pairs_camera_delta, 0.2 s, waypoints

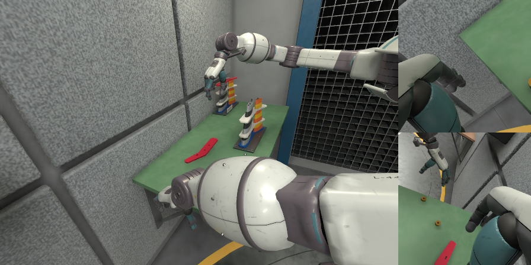R 82 -185 881, 9 87 49, -72 40 -57, 42, tips 22 15 150, 22 100 150, 9 55 93. L -77 295 633, 9 87 48, 80 23 -56, 119, tips 21 14 152, 34 -128 154, 9 -130 155. Base. Camera 1422, -8 -87 -49

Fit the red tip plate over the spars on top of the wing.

R: position x=-7 y=+36 z=+24 rotation rx=-1.5 ry=-13.9 rz=-7.7 grip=-4 thumb thumb_x=+1 thumb_y=+3 thumb_z=-5 index index_x=+1 index_y=-3 index_z=-8 middle middle_x=+0 middle_y=+0 middle_z=+0 | L: position x=+0 y=+1 z=+0 rotation rx=+0.0 ry=+0.0 rz=-0.1 thumb thumb_x=+1 thumb_y=+0 thumb_z=+1 index index_x=+0 index_y=-2 index_z=+0 middle middle_x=+0 middle_y=+0 middle_z=+0 | base forward=+0 left=+0 turn_left=+0.0
